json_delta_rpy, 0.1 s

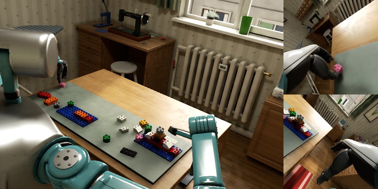R 480 -403 163, 0 0 -100, 100 0 0, 96, tips 15 -12 123, 21 106 124, 4 106 125. L 674 552 63, 0 0 -100, -89 -46 0, 44, tips 15 -17 125, 22 -76 126, 4 -76 125. Camera -209 -617 750, 73 50 -47, 61 -79 9

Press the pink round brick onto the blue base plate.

{"left": {"position": {"x": -0.2, "y": -0.5, "z": -7.3}}}
